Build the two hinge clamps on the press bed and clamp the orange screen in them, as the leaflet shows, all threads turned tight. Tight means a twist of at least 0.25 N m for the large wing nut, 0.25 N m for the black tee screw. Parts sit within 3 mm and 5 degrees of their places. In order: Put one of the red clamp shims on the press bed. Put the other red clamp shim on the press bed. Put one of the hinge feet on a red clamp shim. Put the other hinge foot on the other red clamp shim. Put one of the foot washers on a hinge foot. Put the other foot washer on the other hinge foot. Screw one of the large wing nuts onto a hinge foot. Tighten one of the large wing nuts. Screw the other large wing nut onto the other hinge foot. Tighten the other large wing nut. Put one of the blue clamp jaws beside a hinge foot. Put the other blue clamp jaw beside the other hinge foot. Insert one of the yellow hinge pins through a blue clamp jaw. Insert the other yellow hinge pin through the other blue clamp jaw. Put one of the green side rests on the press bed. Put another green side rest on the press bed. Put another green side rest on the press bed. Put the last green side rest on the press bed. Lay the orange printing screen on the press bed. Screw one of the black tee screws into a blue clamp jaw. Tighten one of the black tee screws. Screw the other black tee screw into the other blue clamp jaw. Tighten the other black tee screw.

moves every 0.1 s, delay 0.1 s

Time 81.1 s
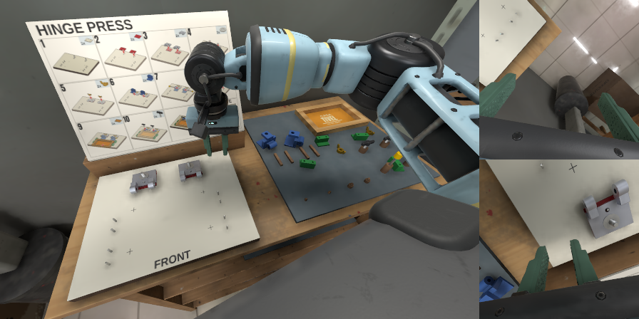C548 R489588334500600500400500497030e561532326 L401547258500600500436500424110e368519193 E475548

R564499511500520499500
R565499511499521499500
R565500511499521499500
R565499512500521500500
R564499512500520500500
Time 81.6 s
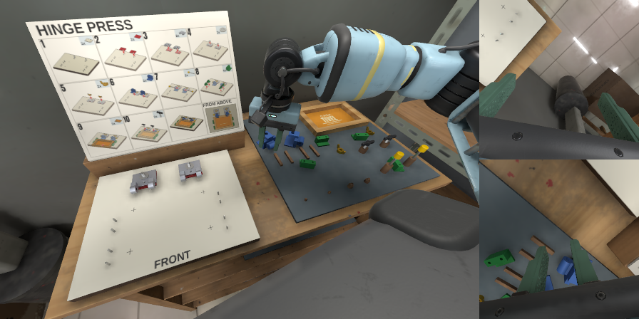C548 R524588339500600499406500535030e594533320 L401547258500600500436500424110e368519193 E475548

R564499511500520499500e546505471
R565500511500521499500e543504469
R564500511500521500500
R564499511500521500500
R562500511500520499500
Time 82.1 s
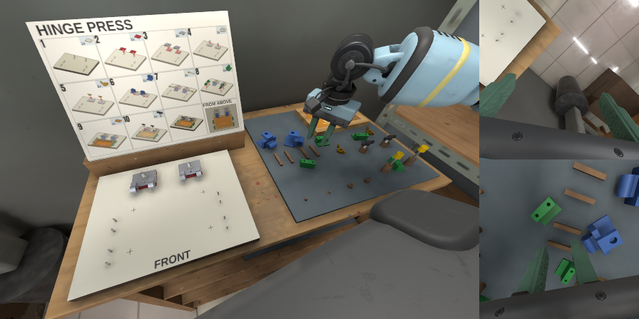C548 R558588345500600500427500568030e619536304 L401547258500600500436500424110e368519194 E475548

R552505509500517499500
R540511507500513499500
R523512504500507500500
R510511502500503500500
R503507501
